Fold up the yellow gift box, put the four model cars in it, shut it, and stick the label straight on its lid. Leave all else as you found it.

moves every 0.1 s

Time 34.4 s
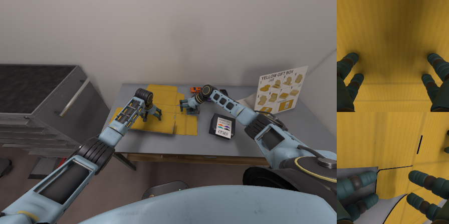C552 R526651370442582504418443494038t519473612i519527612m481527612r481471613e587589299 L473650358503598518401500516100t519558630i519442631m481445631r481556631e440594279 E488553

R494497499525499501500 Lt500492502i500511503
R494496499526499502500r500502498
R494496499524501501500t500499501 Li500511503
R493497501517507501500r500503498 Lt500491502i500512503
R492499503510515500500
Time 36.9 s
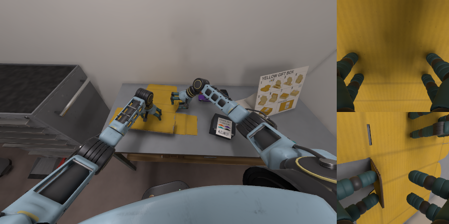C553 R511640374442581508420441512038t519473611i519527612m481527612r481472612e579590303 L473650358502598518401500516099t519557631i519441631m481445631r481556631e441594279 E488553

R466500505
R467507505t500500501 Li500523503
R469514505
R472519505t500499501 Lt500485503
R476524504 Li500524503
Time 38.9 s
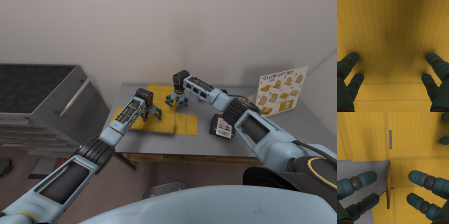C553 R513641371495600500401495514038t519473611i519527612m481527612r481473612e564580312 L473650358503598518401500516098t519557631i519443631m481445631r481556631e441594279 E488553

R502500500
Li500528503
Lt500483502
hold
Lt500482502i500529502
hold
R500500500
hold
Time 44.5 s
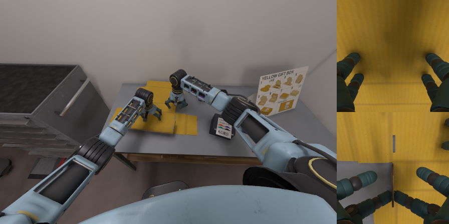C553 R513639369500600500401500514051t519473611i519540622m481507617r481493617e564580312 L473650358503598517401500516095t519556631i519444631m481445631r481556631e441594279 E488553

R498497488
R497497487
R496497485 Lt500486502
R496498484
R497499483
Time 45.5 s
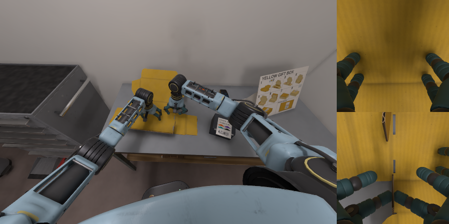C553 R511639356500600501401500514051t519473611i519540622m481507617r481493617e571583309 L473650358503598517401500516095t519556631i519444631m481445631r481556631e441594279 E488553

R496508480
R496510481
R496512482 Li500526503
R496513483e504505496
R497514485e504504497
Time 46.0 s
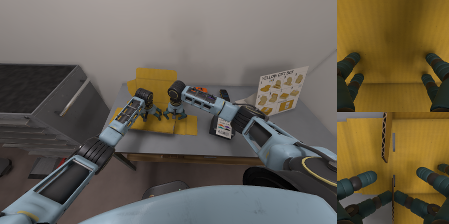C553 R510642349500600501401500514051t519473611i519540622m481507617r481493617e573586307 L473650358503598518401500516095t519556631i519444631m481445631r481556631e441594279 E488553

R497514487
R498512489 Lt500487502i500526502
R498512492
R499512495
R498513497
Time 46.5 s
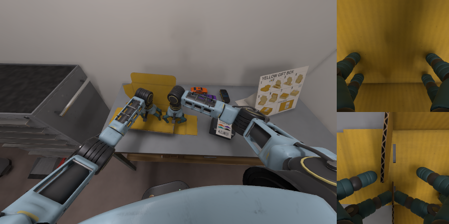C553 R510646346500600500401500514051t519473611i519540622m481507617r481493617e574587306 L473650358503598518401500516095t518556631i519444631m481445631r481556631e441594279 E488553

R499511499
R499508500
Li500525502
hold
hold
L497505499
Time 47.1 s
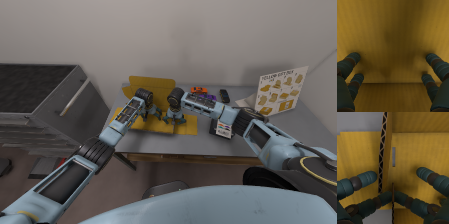C552 R510648346500600501401500514051t519473611i519540622m481507617r481493616e574588306 L473650359503598518401500516095t518556631i519444631m481445631r481556631e441594279 E488553

R500502502 L496497497t501487502
L491495488501500500500
L484496477501499500500i500517500
L479498467501498500500t500506500i500506500
L478498461501498500500t500511498i500487499
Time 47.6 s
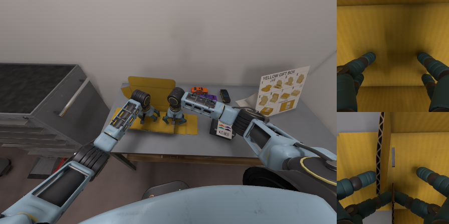C553 R510648345500600500401500514051t519473611i519540622m481507617r481493616e575588304 L470648352503598518401500515062t519545633i519467633m481444631r481556631e435599272 E488553

L479500460t499511498i500479498
L482502461500498500500i500480498
R499501501499497500500 L488502469499496500500
R499501503499494500500 L494502478499494500500t500501500
R498501506500491500500 L498501485499491500500
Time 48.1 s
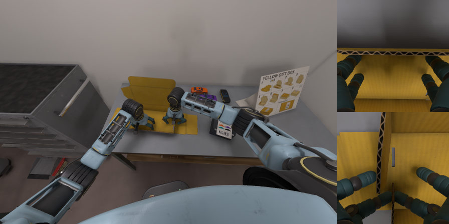C553 R510648345500600500401500511051t519473611i519540622m481507617r481493616e575588305 L464648339503598519401500511094t518556631i519445631m481444631r481556631e426606261 E488553

R498502509500489500500 L500501488499489501500
R497502510500487500500 L501501488500487500500
R496502511500486500500 L502500487500486500500
R495501511500485500500 L503500487500485500500i500499500
R494501512500485500500 L503500487500485500500
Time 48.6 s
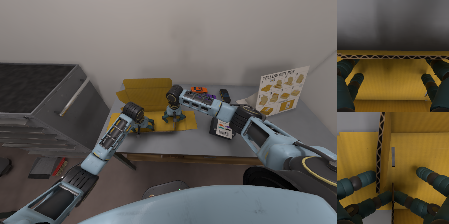C553 R509648349500600500400500494051t519473611i519540622m481507617r481493616e572586306 L464648334499598519400500493096t518556631i519444631m481444631r481556631e427608258 E488553

R494501511500485500500 L503500489500485500500
R494501511500486500500 L502500490499486500500
R494501509500488500500 L502500491499488500500
R495502507500490499500 L502500492500490500500
R496502505500493499500
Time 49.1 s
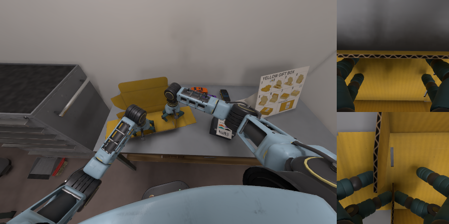C553 R506648353500600500403500476051t519473611i519540622m481507617r481493616e568585308 L465648330495598518403500475096t518556631i519443631m481444631r481556631e430610255 E488553

L501500497500497500500i500501499
R499501501
Li500501500
hold
hold
Ri500495503
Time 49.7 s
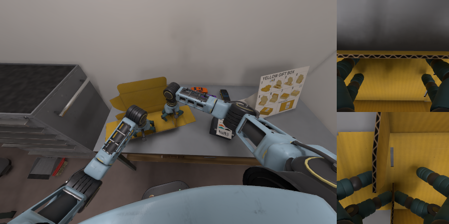C553 R506648354501600500404501473051t519473611i519540622m481507617r481493616e566585309 L465648330495598518404500472096t518556631i519444631m481444631r481556631e430610255 E488553

Lt501501499
Ri500500503
Ri500510501
Ri500512500
Ri500511500
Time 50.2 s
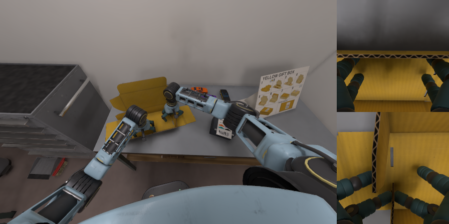C553 R506648354501600500404501473055t519473611i519544625m481507617r481493616e566585309 L465648330495598518404500472096t519556630i519444631m481444631r481556631e430610255 E488553

Ri500508501
Ri500506501 Lt500500501
Ri500505501
Ri500506501
hold
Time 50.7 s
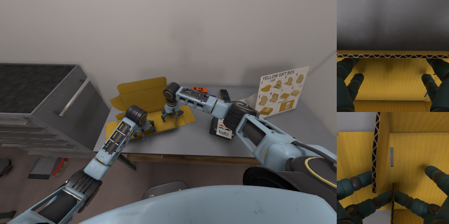C553 R506648354501600500404501473065t519473611i519554626m481507617r481493616e566585309 L465648330495598518404500472096t519556631i519444631m481444631r481556631e430610255 E488553

Li500501501
Lt499500500
hold
R500501500505501496500 L499498501i500501500
R500499500513502489500 L499493504e504498504
R499498500520502483500 L498483511e506495511
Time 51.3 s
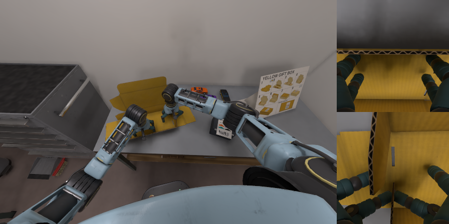C553 R506648354507599508404509474068t519473611i519557627m481507617r481493617e566585309 L465647330495598518404500472095t518556631i519445631m481444631r481556631e430610255 E488553

R499497499522502481500 L496470519
R499500499519502485500 L495459526i500499500
R500505499512501491500 L494450532
R501510499i500505500 L495455529
R501512500i500503501 L497470520
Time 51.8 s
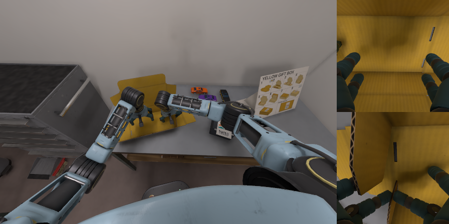C553 R506647355520595525406526478068t519473611i519557625m481507617r481492618e563584310 L463631341495598518404500472096t518556631i519444631m481444631r481556631e433604267 E488553

Ri500500502
Ri500498503
R502511500503501495500i500496503
Ri500495504
hold
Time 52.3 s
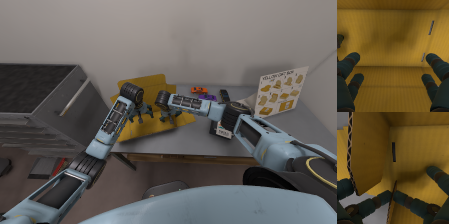C553 R505647355519595525406524478066t519473611i519555626m481507617r481492618e563585310 L463629343495598518404500472096t518556631i519444631m481444631r481556631e433602269 E488553

hold
hold
L500501501
L500501502
hold
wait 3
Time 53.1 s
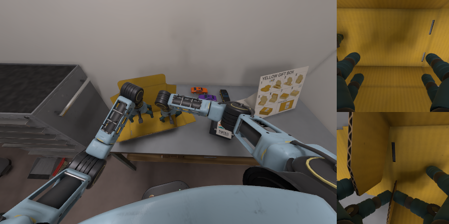C553 R505647355519595524405524478065t519473611i519555626m481507617r481492618e563584310 L463630343495598518404500472096t518556631i519444631m481444631r481556631e433602270 E488553

L494501493503493496500t501489500i500511500m500512499r500488499
L487501485506485492500
L482502478508479489500t500489498i500511499m500512495r500488495
L480503476509476488500t500489488i500510490m500516485r500485485
L479503474509474487500t500485483i500513485m500516483r500484483
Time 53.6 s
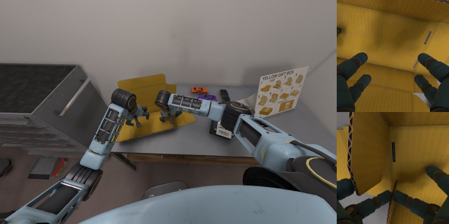C553 R505647355519595524405524478066t519473611i519555626m481507617r481492618e563584310 L458630338501597526411513455068t519542628i519457630m481460626r481540626e430608260 E488553

L478504473509473487500t500486484i500515483m500512486r500487486
R504511500 L478503473509473487500t499495494i500511488m500504494r500495494
L479503474509474487500t500497496i500505494m500502497r500497497
L480503475509475488500t500499499i500499500m500501499r500499499
L480503476509475488500t500495498i500503501m500506498r500494498
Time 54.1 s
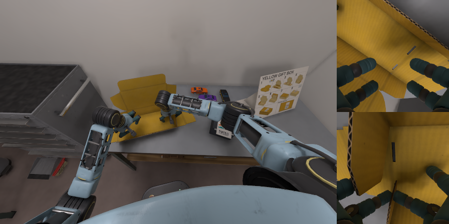C553 R505647356519595524405524478065t519473611i519555626m481507617r481492618e563584310 L450631328507591540437535430041t519529613i519471613m481472613r481528613e428615241 E488553

L479503475509474487500t500498499i500504498m500503499r500498499e511508446
L478504473510472486500t500496498i500509495m500507497r500494497e515506443
L478504473510472487500t500500499i500500499m500500499r500501499e517502443
L480504474509473488500t500502500i500498499m500497500r500503500e518499445
L480503475509475488500i500496501r500504501e520495449
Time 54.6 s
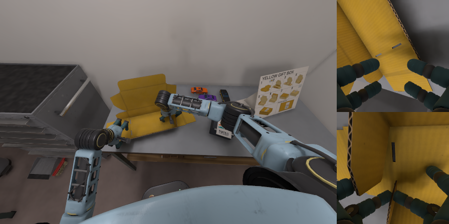C553 R505647356519595525405524478065t519473611i519555626m481507617r481492618e563585310 L441632317506584554474554420035t519526611i519475612m481476611r481525611e433618219 E488553

L481504477508477489500i500498500m500497501
L485512484506483492500
L489522492
L492529498
L493532501
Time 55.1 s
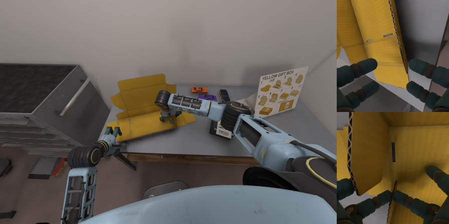C553 R505647356519595525405524478065t519473611i519555626m481507617r481492618e563584310 L435637311502579561498561421038t519527612i519473612m481473612r481527612e439615205 E488553

L492529508
L492524515500501500500
L492513523500507500500
L493502528500514500500
L496492532500523500500
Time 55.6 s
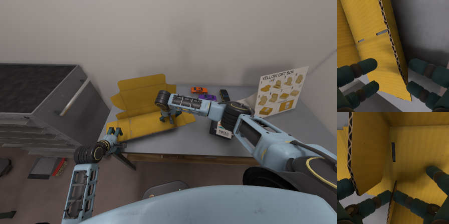C553 R505647356519595525405524478065t519473611i519555626m481507617r481492618e563584310 L432646317506579561493561421038t519527612i519473612m481473612r481527612e434616209 E488553

L501486535500530500500
L508484535500535500500
L515484534500537500500e466493551
L523485530500539500500e474491551
L529487525500540500500
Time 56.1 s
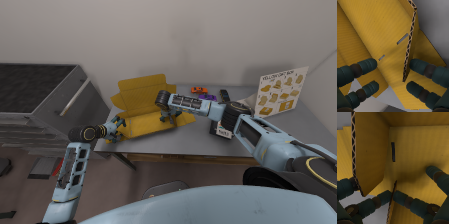C553 R505647356519595525406524478065t519473611i519554626m481507617r481492618e564585310 L436641330532579552459561432039t519528612i519473612m481473612r481527612e420615227 E488553

L535489520501540500500
L539492514500539499500
L541495508500536499500
L542498502500533499500
L542502496500529500500
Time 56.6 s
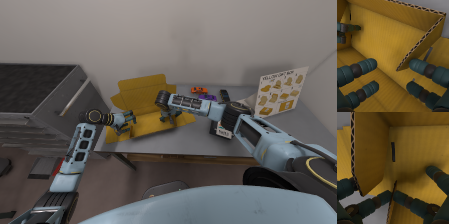C553 R505647355519595524406524478065t519473611i519554626m481507617r481492618e564585310 L451638335554579530431561462039t519528612i519473612m481473612r481527612e416611245 E488553

L541506491500524500500
L537512486500516500500
L532515483
L523513486
L511506493
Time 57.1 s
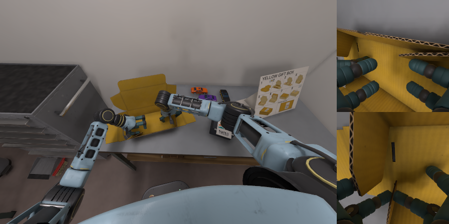C553 R505647355519595524405524478065t519473611i519554626m481507617r481492618e564585310 L465642330559579517424561478038t519527612i519473612m481473612r481527612e419611246 E488553

L495495504
L481484514500498500500
L469480517500492500500
L462480516500484500500e492497499
L457485510500475500500
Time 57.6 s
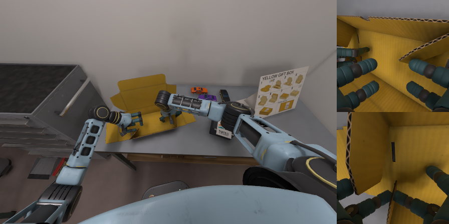C553 R505647355519595524406524478065t519473611i519554626m481507617r481492618e564585310 L458637334558579521426562473038t519527612i519473612m481473612r481527612e417610248 E488553

L455490504500469500500
L456495498500465500500
L460499493501467500500
L464504494505486500500
L469508497510509501500
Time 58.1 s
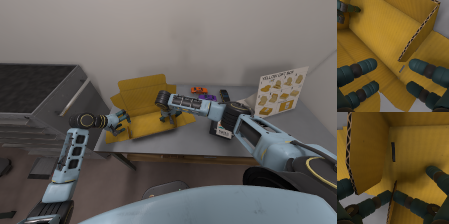C553 R505647356519595525405524478065t519473611i519555626m481507617r481492618e563585310 L441635334545578543443562447038t519527612i519473612m481473612r481527612e415612236 E488553

L471510500514528502500
L471511502516537503500e480489509
L471511502517539503500
L472510502517540503500
L473510502517540503500
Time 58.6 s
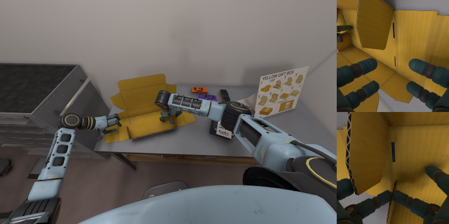C553 R505647355519595524406524478065t519473611i519554627m481507617r481492618e564584310 L430639333561571535426567491038t519527612i519473612m481473612r481527612e407607240 E488553

L473510504517539503500
L477511514516536503500
L482510526513530502500
L494508539509520502500
L507506545504509502500
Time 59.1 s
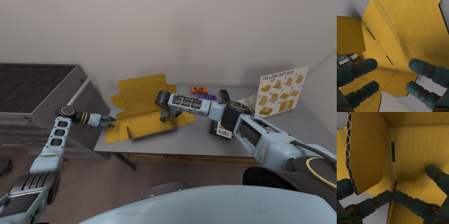C553 R505647355519595524406524478065t519473611i519554627m481507617r481492618e564584310 L421643340572567517433563539038t519527612i519473612m481473612r481527612e406598258 E488553

L522502533499497501500
L533500514494487501500
L536498494491480501500
L535496481489477501500
L535495477489477501500
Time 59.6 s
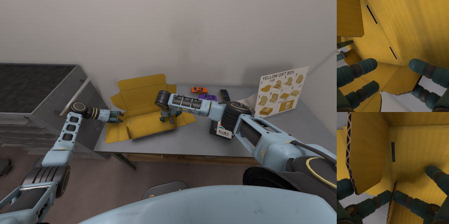C553 R505647355519595524406524478065t519473611i519554627m481507617r481492618e564584310 L431643345568569523427564524038t519527612i519473612m481473612r481527612e410601258 E488553

L538496480490480501500
L541498487494485502500
L543500494498489503500
L542501502500492505500
L541501510501493505500
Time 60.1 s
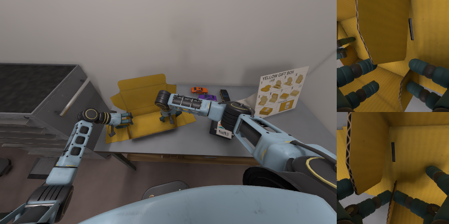C553 R505647355519595524406524478065t519473611i519554627m481507617r481492618e564584310 L446642340559574531421562503038t519527612i519473612m481473612r481528612e413608247 E488553

L536501519502493504500
L531501524502494504500
L521501520
L512501512
L505500505501499500500
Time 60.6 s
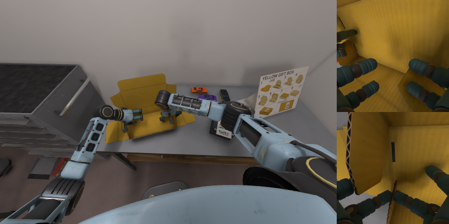C553 R505647355519595524405524478065t519473611i519554627m481507617r481492618e563584310 L457643348553577536418558498038t519527612i519473612m481473612r481528612e419609252 E488553

hold
hold
hold
L504502513501498502500
L507502523501496503500
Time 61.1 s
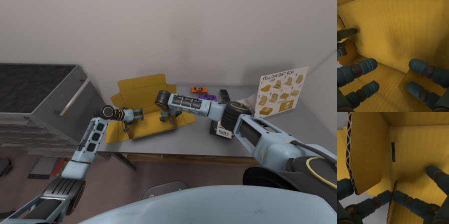C553 R505647355519595525405524478065t519473611i519554627m481507617r481492618e564584310 L458643349553576537418558498038t519527612i519473612m481473612r481527612e419609253 E488553

L508502523
L505499513
L500490496500501500500
L495481482500503498500
L489474474499504497500
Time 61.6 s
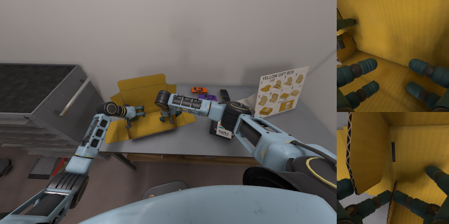C553 R505647355519595524405524478065t519473611i519555627m481507617r481492618e564584310 L459641352551577539418556496038t519527612i519473612m481473612r481527612e420608255 E488553

L484472472498505497500e484501483
L477478473498506496500
L468487475497507496500
L457497477493507497500
L447502478488507498500
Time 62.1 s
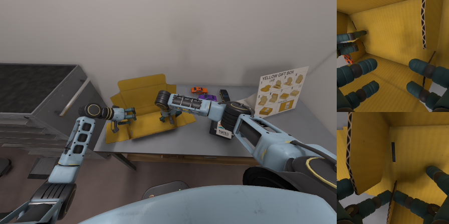C553 R505647355519595524405524478065t519473611i519555627m481507617r481492618e564584310 L449633341557575533420560500038t519527612i519473612m481473612r481527612e413607249 E488553

L441505479484506500500
L439507480483505501500
L438509480484505501500
L439512481485504501500
L440517482489503501500
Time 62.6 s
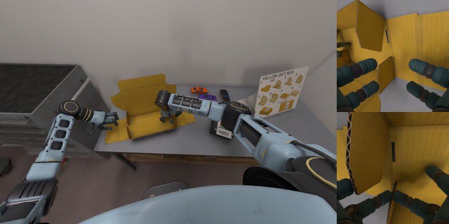C553 R505647355519595524406524478065t519473611i519554627m481507617r481492618e564584310 L425636332559580512420560494038t519527612i519473612m481473612r481527612e403601250 E488553

L444521483493502501500
L460518488
hold
hold
L499501500
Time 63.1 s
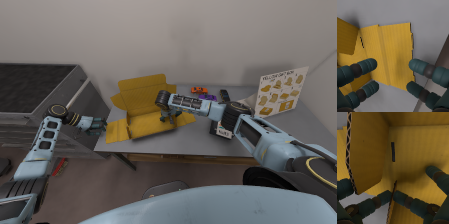C553 R506647355519595524406524478065t519473611i519554627m481507617r481492618e564584310 L410642328559581507420559492038t519527612i519473612m481473612r481527612e400597251 E488553

hold
hold
L502514501
L504527502
L505529502
L505522502
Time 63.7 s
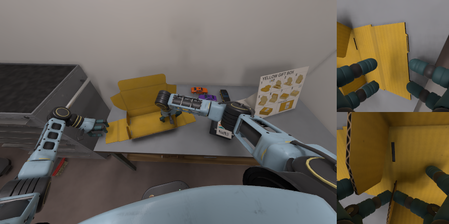C553 R505647355519595524406524478065t519473611i519554627m481507617r481492618e564584310 L410648328559581506420559491038t519527612i519473612m481473612r481527612e401598252 E488553

L507511502
L507505502
L507501502
L506500501501500500500
L505499500508500501500
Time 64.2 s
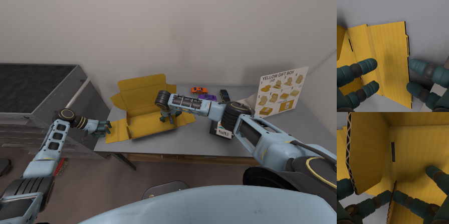C553 R505647355519595524406524478065t519473611i519554627m481507617r481492618e564584310 L412651328558581507419559491038t519527612i519473612m481473612r481527612e402599252 E488553

L504498499516501501500
L504496499522501502500
L504496499525501502500
L504496499526500502500
L504496500525499502500t500501501
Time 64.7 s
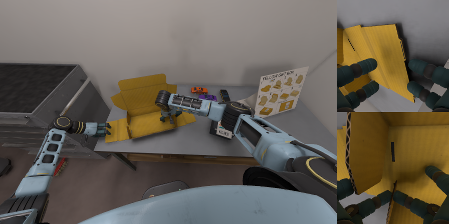C553 R506647356519595525406524478064t519473611i519554627m481507617r481492618e564584310 L413650329556578528418556507038t519527611i519473612m481473612r481528612e402603240 E488553

L505498502518493502500
L506499504510485502500e512512474
L507500506504479501500r500499499
L506500507501476500500r500499499
L506500508501476499500
